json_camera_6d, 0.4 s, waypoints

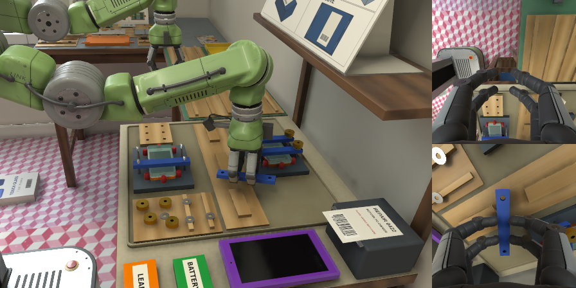R 65 72 790, 3 86 52, 24 -51 83, 14, tips 18 -15 130, 18 15 130, -18 15 130, -18 -15 130. L -149 -211 1086, -5 85 52, 98 -5 17, 21, tips 19 19 147, 18 -18 146, -18 -18 146, -18 18 146. Base. Camera 512, 5 -85 -52
{"right": {"position": [0.065, 0.072, 0.790], "rotation": [-0.971, -0.099, 0.218, 0.238, -0.506, 0.829], "gripper": 0.014, "thumb": [0.018, -0.015, 0.130], "index": [0.018, 0.015, 0.130], "middle": [-0.018, 0.015, 0.130], "ring": [-0.018, -0.015, 0.130]}, "left": {"position": [-0.149, -0.211, 1.086], "rotation": [-0.172, -0.519, 0.837, 0.984, -0.049, 0.171], "gripper": 0.021, "thumb": [0.019, 0.019, 0.147], "index": [0.018, -0.018, 0.146], "middle": [-0.018, -0.018, 0.146], "ring": [-0.018, 0.018, 0.146]}, "base": [0.000, 0.000, 0.000]}

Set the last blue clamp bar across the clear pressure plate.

{"right": {"position": [0.022, 0.051, 0.803], "rotation": [-0.856, 0.262, -0.446, -0.517, -0.422, 0.744], "gripper": 0.000, "thumb": [0.018, -0.011, 0.128], "index": [0.018, 0.006, 0.125], "middle": [-0.018, 0.008, 0.126], "ring": [-0.018, -0.006, 0.126]}, "left": {"position": [-0.149, -0.211, 1.085], "rotation": [-0.172, -0.519, 0.837, 0.984, -0.050, 0.171], "gripper": 0.021, "thumb": [0.019, 0.019, 0.147], "index": [0.018, -0.018, 0.146], "middle": [-0.018, -0.018, 0.146], "ring": [-0.018, 0.018, 0.146]}, "base": [0.000, 0.000, 0.000]}
